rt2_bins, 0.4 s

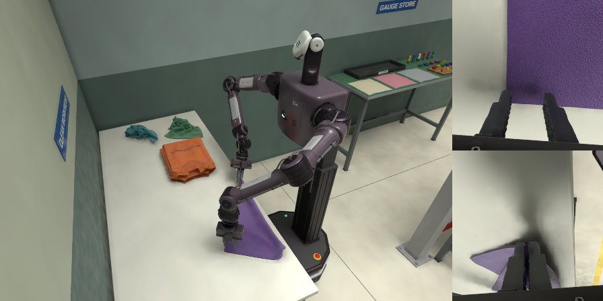R 342 -109 845, 34 47 -82, -94 18 -29, 3. L 551 242 840, 0 0 -100, -82 58 0, 35. Base. Camera 831 936 1921, -30 -74 -60, -92 39 -3

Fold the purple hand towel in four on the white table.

0 128 128 128 128 128 128 253 127 129 112 128 128 128 175 128 128 128
